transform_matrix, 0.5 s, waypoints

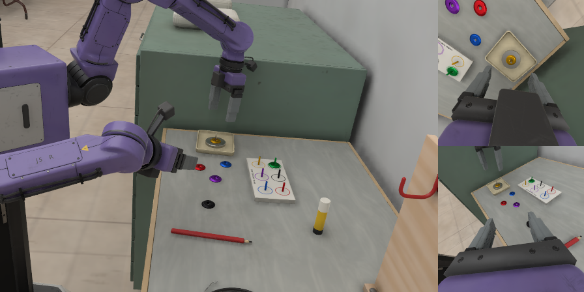R 422 260 983, -30 83 -47, 94 34 0, 71. L 238 572 956, -1 -10 -100, -99 17 0, 82. Camera 1080 -290 1451, -62 64 -45, 67 73 11
right matrix: -0.162 0.940 -0.300 0.422 0.442 0.341 0.830 0.260 0.882 0.002 -0.471 0.983; gripper: 0.071
left matrix: -0.169 -0.986 -0.014 0.238 -0.981 0.170 -0.097 0.572 0.098 -0.003 -0.995 0.956; gripper: 0.082

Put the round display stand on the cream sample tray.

right matrix: -0.162 0.940 -0.300 0.423 0.442 0.341 0.830 0.261 0.882 0.002 -0.471 0.983
left matrix: -0.170 -0.985 -0.016 0.239 -0.980 0.171 -0.102 0.572 0.103 -0.002 -0.995 0.958
